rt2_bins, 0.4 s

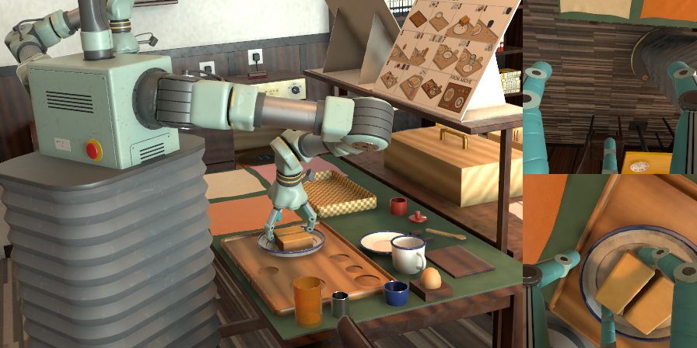R 355 -219 42, 20 26 -95, -51 -80 -32, 82, tips 0 -49 147, 44 21 147, -45 21 147. L 392 344 360, 0 0 -100, 0 -100 0, 142, tips 0 82 147, 71 -41 147, -71 -41 147. Base. Camera -961 -1205 702, 75 60 -30, 61 -79 -6

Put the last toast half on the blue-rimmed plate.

0 128 128 128 128 128 128 70 128 121 128 142 137 129 115 137 129 128 128 128 128 128 128 0 128 128 128 128 128 128 128 128 128 128 128 128
